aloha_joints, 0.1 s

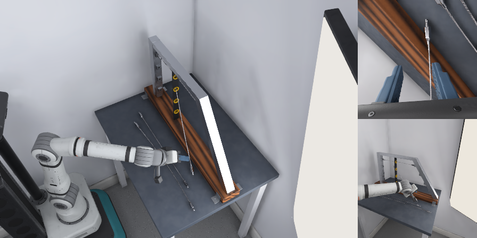R joints 34 1 96 36 48 74, 569 -231 110, 74 2 -67, -56 57 -60, 40. Torso joints 56. Base. Camera 194 -910 1322, 30 56 -77, 88 -48 -1
[0.599, 0.016, 1.668, 0.621, 0.832, 1.298, 0.37, 0.056, 0.000, 0.000, 0.000]

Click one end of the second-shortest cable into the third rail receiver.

[0.620, 0.073, 1.608, 0.638, 0.937, 1.264, 0.23, 0.056, 0.000, 0.000, 0.000]
